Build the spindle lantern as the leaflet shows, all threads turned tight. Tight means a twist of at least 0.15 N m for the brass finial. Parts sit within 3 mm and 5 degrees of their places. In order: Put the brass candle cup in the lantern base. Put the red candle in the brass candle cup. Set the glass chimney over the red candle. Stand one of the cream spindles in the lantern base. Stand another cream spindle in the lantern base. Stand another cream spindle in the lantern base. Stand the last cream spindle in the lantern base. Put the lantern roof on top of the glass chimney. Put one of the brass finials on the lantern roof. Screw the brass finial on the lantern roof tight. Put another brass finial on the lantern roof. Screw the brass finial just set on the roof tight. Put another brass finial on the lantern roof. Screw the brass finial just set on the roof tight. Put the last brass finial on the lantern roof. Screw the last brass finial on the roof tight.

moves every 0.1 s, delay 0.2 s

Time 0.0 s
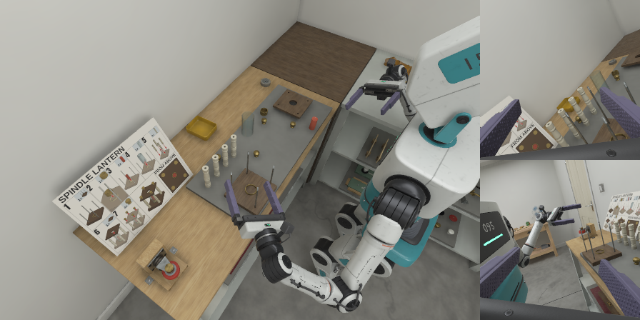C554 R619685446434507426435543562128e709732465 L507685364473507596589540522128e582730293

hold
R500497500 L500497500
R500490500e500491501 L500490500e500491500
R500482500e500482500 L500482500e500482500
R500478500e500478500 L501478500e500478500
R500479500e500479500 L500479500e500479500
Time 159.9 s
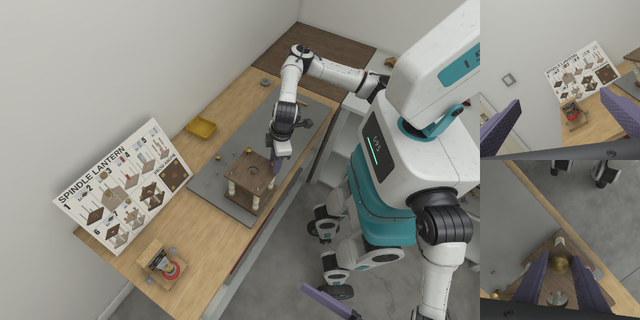C554 R532706393500600500531500405038e551646465 L530674276417507555553540575128e633718271

R500501500500456500500
R500500500500477500500
R500500500500493500500
hold
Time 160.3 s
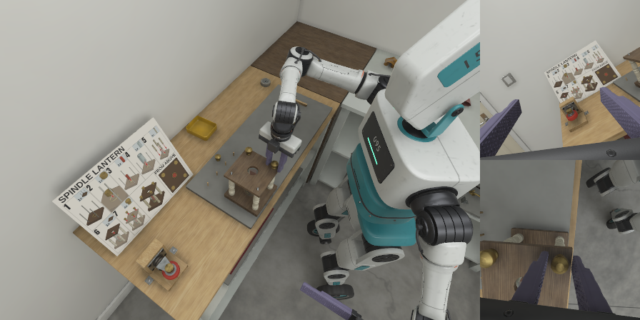C554 R532706393500600500585500447038e551648465 L530674276417507555553540575128e633718271

R500500500500500500479
hold
hold
hold
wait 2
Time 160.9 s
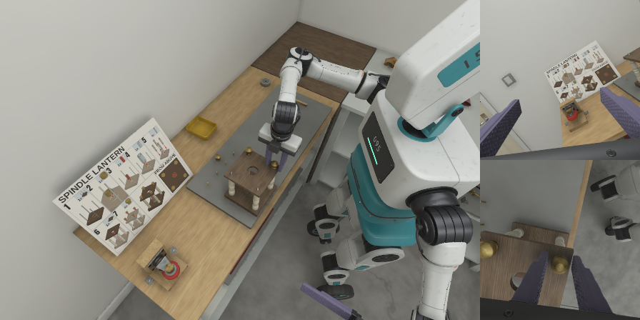C554 R532706393500600500586500449034e551648465 L530674276417507555553540575128e633718271

R500500500500509500500
R500500500500530500500
R500500500500546500500
R500500500500552500500e501493500
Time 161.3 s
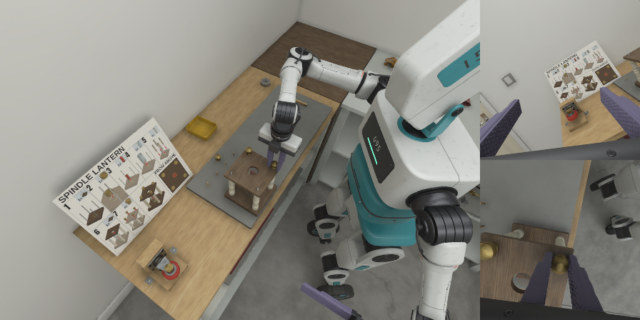C554 R532706393500600500580500439026e551648465 L530674276417507555553540575128e633718271

R500500500500553500500
R500500500500553500500
R500500500500553500500
R500500500500553500500
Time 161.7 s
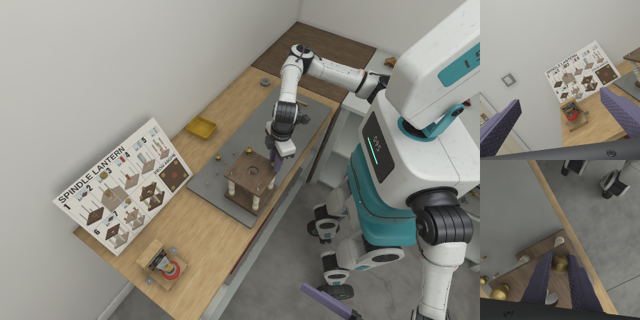C554 R532706393500600500513500401026e552645465 L530674276417507555553540575128e633718271

R500500500500553500500e501493499
R500500501500553500500
R500500501500554500500
R500500501500554500500e502492500
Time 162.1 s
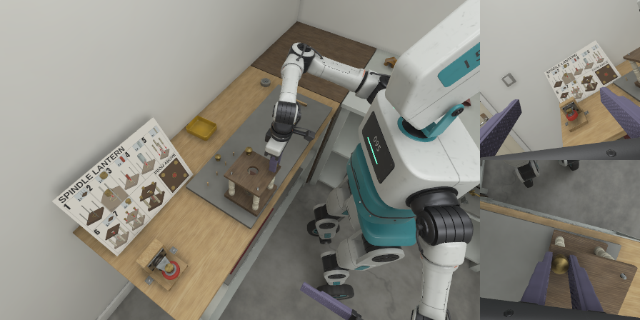C554 R532706393500600500437500422026e552643465 L530674276417507555553540575128e633718271

R500500501500553500500
R500500501500553500500
R501501501500553500500
R501501501500553500500
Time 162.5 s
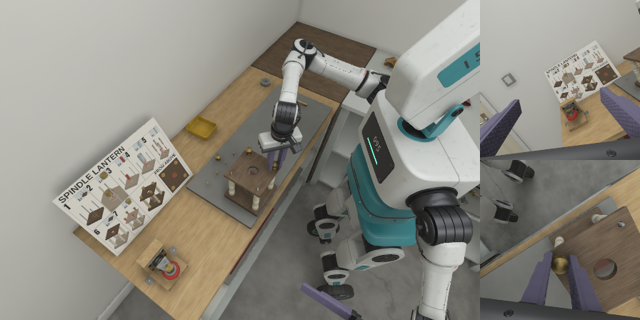C554 R532706393500600500400500493026e553640465 L530674275417507555553540575128e633718271

R501501501500553499500e502491499
R501501501500553499500
R501501501500553500500
R501501501500553500500
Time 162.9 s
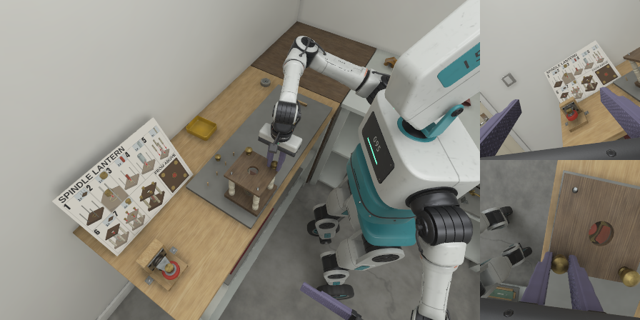C554 R532706393500600500426500568026e554636465 L530674276417507555553540575128e633718271

R501501501500553499500
R501501500500553499500
R501501500500553500500e503488497
R501501500500553500500
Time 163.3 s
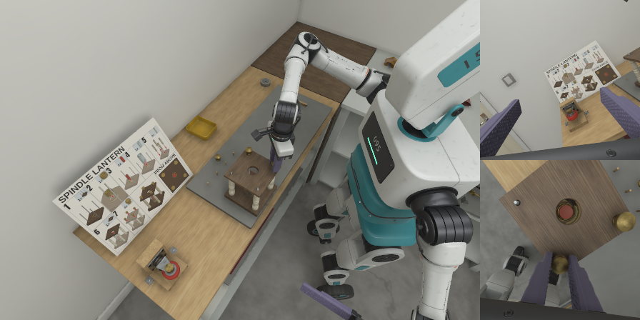C554 R532706393500600500499500600026e554633465 L530674276417507555553540575128e633718271

R501501500500553500500
R501501500500553499500
R501501500500553499500
R501501500500553500500
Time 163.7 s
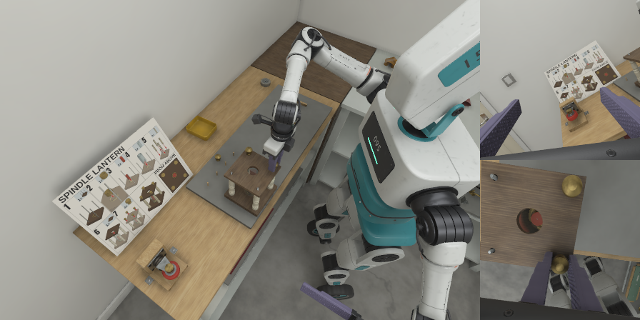C554 R532706393500600500572500570026e556629464 L530674276417507555553540575128e633718271

R501501500501545500500e504488495
R501501500501524500500
R501501499500507500500
hold
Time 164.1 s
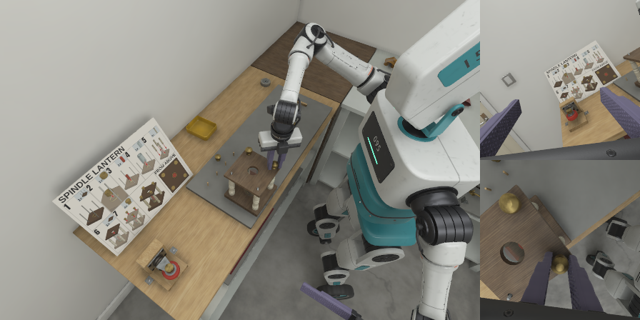C554 R532706393500600500600500507026e557624462 L530674276417507555553540575128e633718271

hold
R500500500500500500500
hold
hold
hold
R500500500500500500512
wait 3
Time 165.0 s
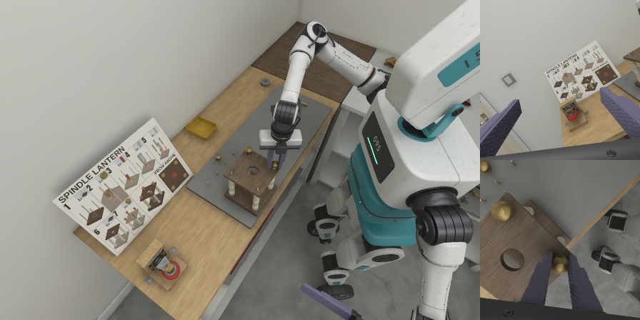C554 R532706393500600500600500504026e557624463 L530674276417507555553540575128e633718271

hold
hold
R500500500500494500500
R500500500500474500500
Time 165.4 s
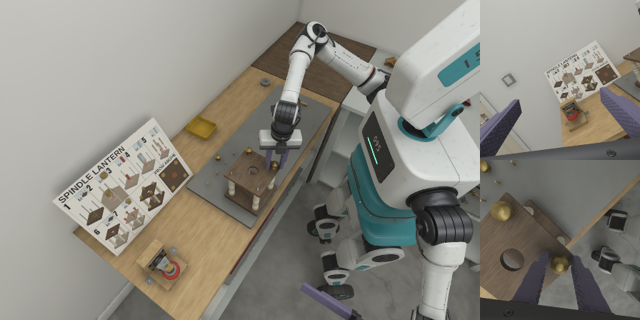C554 R532706393500600500600500504038e557624463 L530674276417507555553540575128e633718271

R501501499500455499500
R501501500500448499500
R499500500500447500500
R500500500500447501500
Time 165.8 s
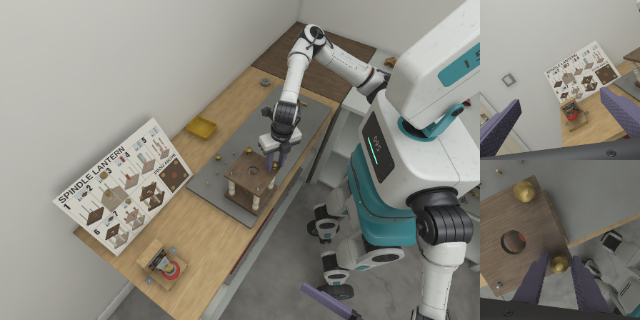C554 R532706393501600500582499557038e556628464 L530674276417507555553540575128e633718271

R500500500500447500500
R500500500500447500500e498507502
R499500500500447500500
R500500500500447500500
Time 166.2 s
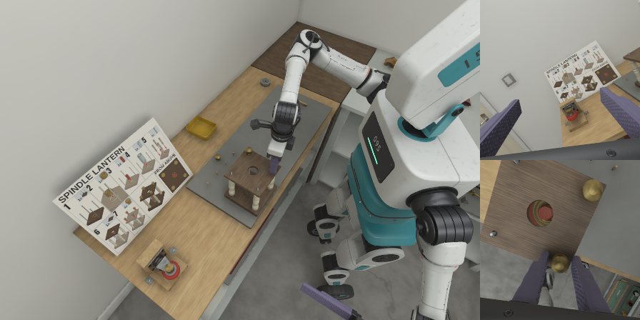C554 R532706393500600500515500599038e554633464 L530674276417507555553540575128e633718271

R500500500499447500500
R500500500500447500500
R500501500500447500500
R500500500500447500500e499505501
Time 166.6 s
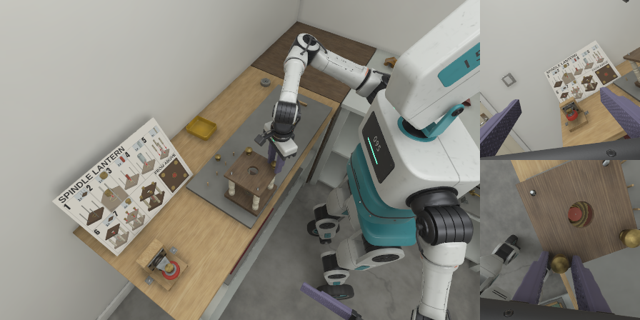C554 R532706393500600500438500579038e553637465 L530674276417507555553540575128e633718271

R500500500500447500500
R500499500500447500500
R500500500500447500500
R500501500500447500500
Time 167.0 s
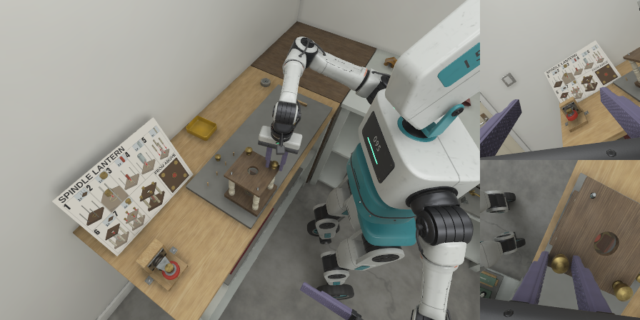C554 R532706393500600500400500509038e553640465 L530674276417507555553540575128e633718271

R500501500500447500500
R500500500500447500500e499503499
R500500500500447500500
R500500500500447500500
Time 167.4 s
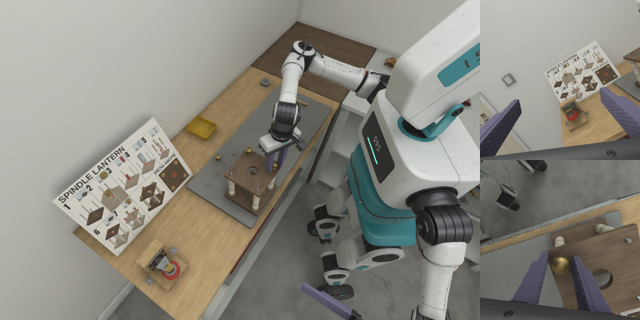C554 R532706393500600500425500434038e552643466 L530674276417507555553540575128e633718271

R500500500500447500500
R500500500501447500500
R500500500501447500500
R500500500500447500500
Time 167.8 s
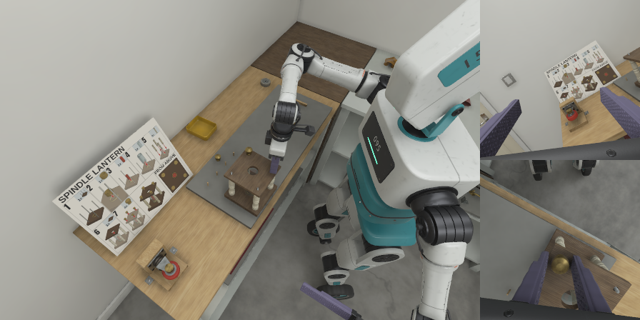C554 R532706393500600500497500400038e551645465 L530674276417507555553540575128e633718271

R500500500500447500500e500502501
R500500500500447500500
R500500500500452500500
R500500500500471500500
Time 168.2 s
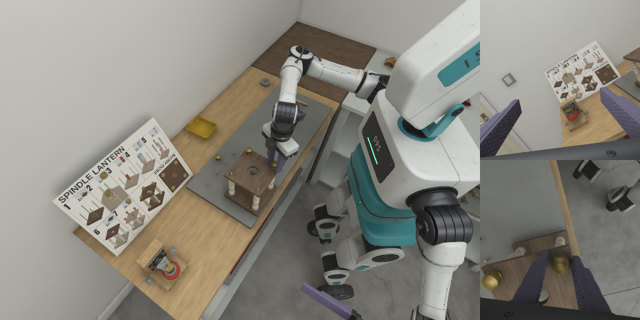C554 R532706393500600500570500429038e551647465 L530674276417507555553540575128e633718271

hold
hold
R500500500500500500476
hold
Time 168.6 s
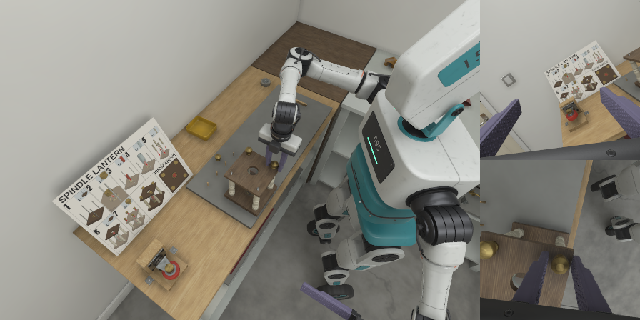C554 R532706393500600500586500449038e551648465 L530674276417507555553540575128e633718271

hold
hold
hold
hold
hold
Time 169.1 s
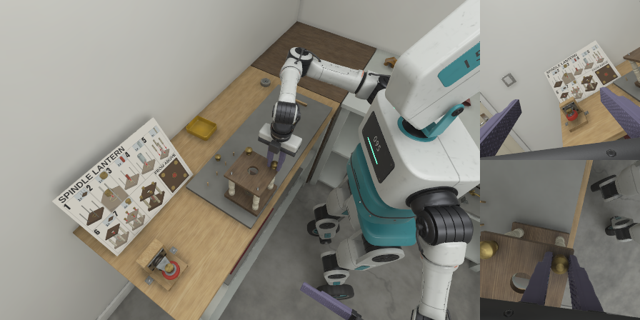C554 R532706393500600500586500449025e551648465 L530674276417507555553540575128e633718271

R500500500500514500500
R500500500500535500500
R500500500500548500500
R500500500500551500500
R500500500500551500500e501492499
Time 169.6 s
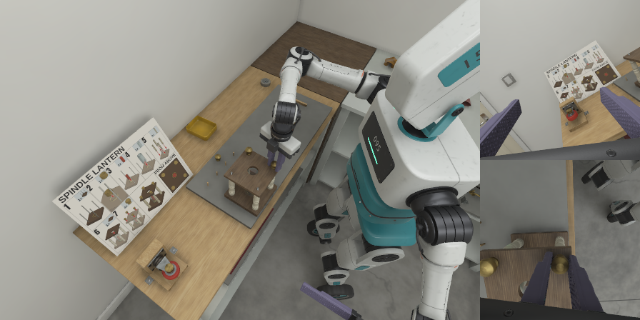C554 R532706393500600500556500417025e551647465 L530674276417507555553540575128e633718271

R500500500500551500500
R500500500500551500500
R500500500500551500500
R500500500500551500500
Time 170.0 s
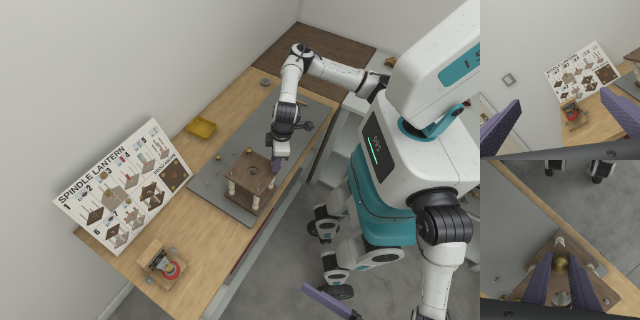C554 R532706393500600500481500402025e552645466 L530674276417507555553540575128e633718271

R500500500500551500500
R500500501500551500500e502492501
R500500501500551500500
R500500501500552500500
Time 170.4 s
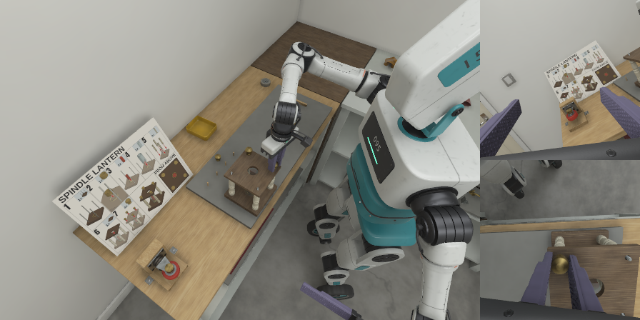C554 R532706393500600500417500444025e552642465 L530674276417507555553540575128e633718271

R500500501500552500500
R500501501500551500500
R501501501500551500500e502491499
R501501501500551500500
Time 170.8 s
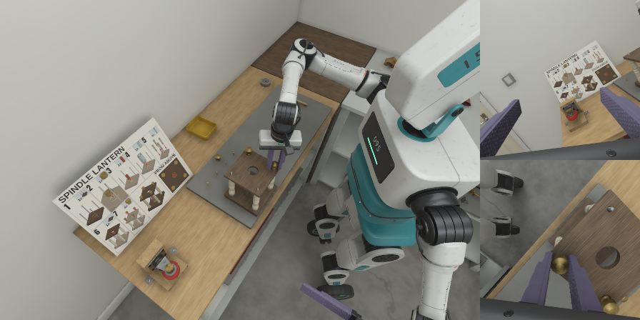C554 R532706393500600500402500519025e553640465 L530674275417507555553540575128e633718271

R501501501500551499500
R501501501500544499500
R501501501500534500500
R501500500500528500500
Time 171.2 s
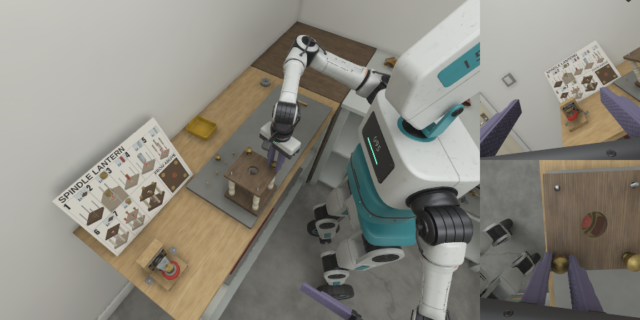C554 R532706393500600500440500580025e553637465 L530674276417507555553540575128e633718271

R501500500500527500500
R501500500500526500500
R500500500500526499500
R500500500500527499500e501494498
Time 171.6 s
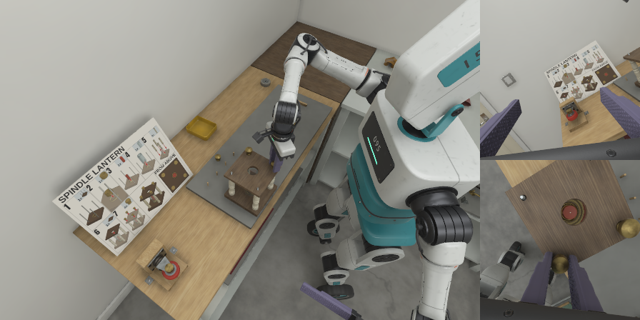C554 R532706393500600500478500597026e554635465 L530674276417507555553540575128e633718271

R500500500501527500500
R500500500501520501500
R500500500500509500500
hold
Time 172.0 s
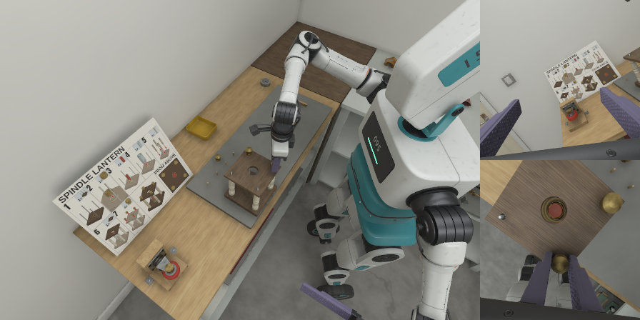C554 R532706393500600500513500599026e554633464 L530674276417507555553540575128e633718271

hold
R500500500500500500512
hold
hold
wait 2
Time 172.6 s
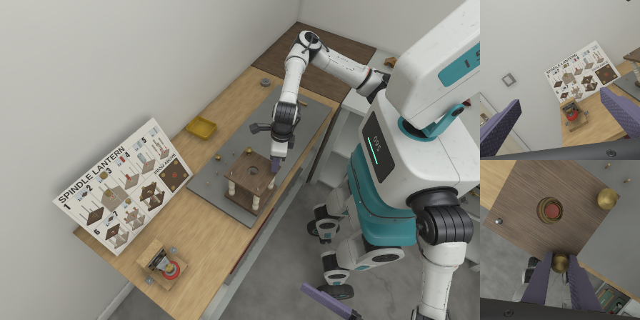C554 R532706393500600500515500599028e554633464 L530674276417507555553540575128e633718271

hold
hold
hold
R500500500500500500475
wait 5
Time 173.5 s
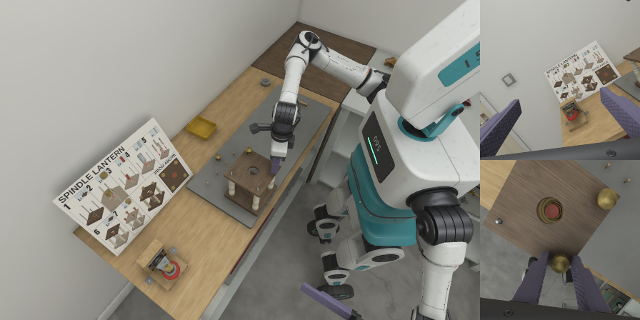C554 R532706393500600500515500599027e554633464 L530674276417507555553540575128e633718271

R500500500500503500500
R500500500500512500500
R500500500500522500500
R500500500500526500500
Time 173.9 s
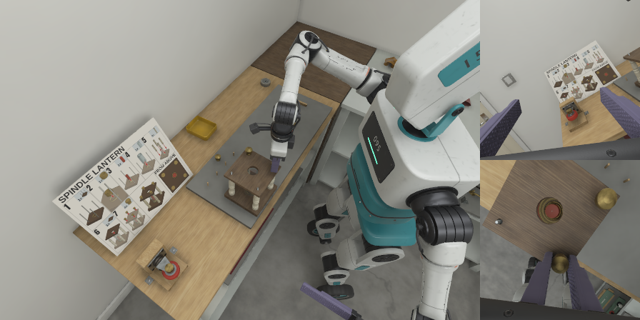C554 R532706393500600500519500598026e554633464 L530674276417507555553540575128e633718271

R500500500500524500500
R500500500500515500500
hold
hold
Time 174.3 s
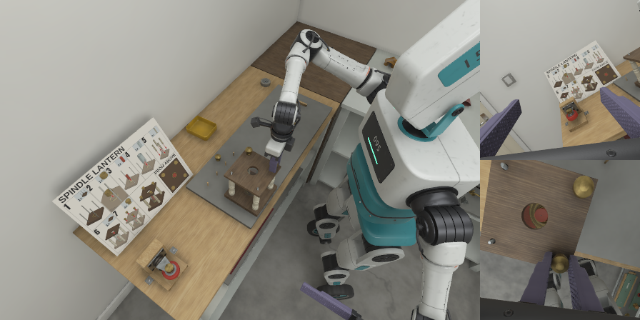C554 R532706393500600500551500586026e555631464 L530674276417507555553540575128e633718271

R499500501500500500512
hold
hold
hold
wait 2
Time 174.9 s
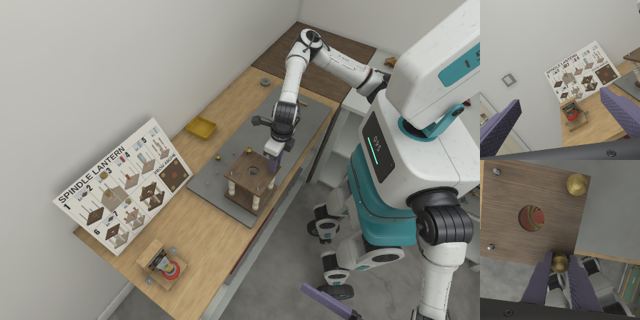C554 R532706393500600500552500585036e555631464 L530674276417507555553540575128e633718271

hold
hold
R501493500
R501484502
R503476509500497500500
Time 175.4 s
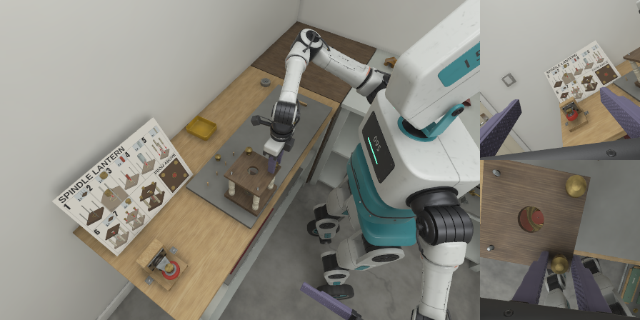C554 R532705393500600500552500585038e555631464 L530674276417507555553540575128e633718271

R507473518500494500500
R512476531500491500500
R515483541500488500500e522495537
R516488545500487500500
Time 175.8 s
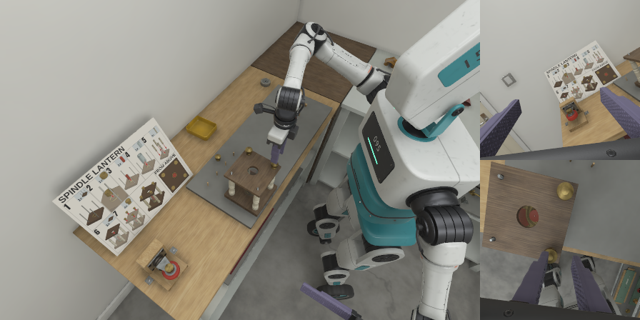C554 R535694401500600500545500589038e560627472 L530674275417507555553540575128e633718271

R516494546501486500500
R516504545501486499500
R515514544501486499510
R515523542501486499500
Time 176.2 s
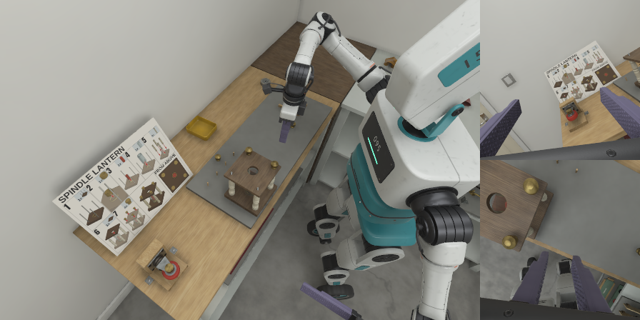C554 R543692421500600500525501597038e572630491 L530674276417507555553540575128e633718271

R515528541501486500500
R515529541501486500500
R514529541500486500500
R514529541500486499500
